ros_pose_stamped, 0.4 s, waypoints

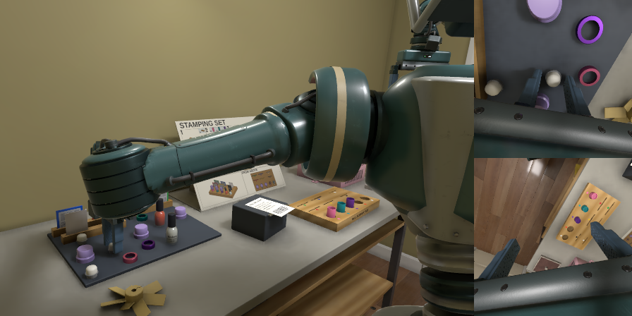R 411 -68 379, 0 0 -100, 0 100 0, 110. L 168 642 31, 1 0 -100, -63 -77 -1, 35. Base. Camera -482 317 414, 97 8 -24, 9 -99 5
right_pose: {position: {x: 0.4109, y: -0.0685, z: 0.3788}, orientation: {x: 0.000, y: 1.000, z: 0.000, w: 0.000}}
right_gripper: {position: 0.1100}
left_pose: {position: {x: 0.1676, y: 0.6422, z: 0.0307}, orientation: {x: -0.942, y: 0.337, z: -0.003, w: 0.003}}
left_gripper: {position: 0.0352}
base: {forward: 0.0000, left: 0.0000, turn_left: 0.000}

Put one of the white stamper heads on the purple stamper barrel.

right_pose: {position: {x: 0.4107, y: -0.0684, z: 0.3786}, orientation: {x: 0.000, y: 1.000, z: 0.000, w: 0.000}}
left_pose: {position: {x: 0.1677, y: 0.6423, z: 0.0317}, orientation: {x: -0.942, y: 0.337, z: -0.003, w: 0.003}}
left_gripper: {position: 0.0156}
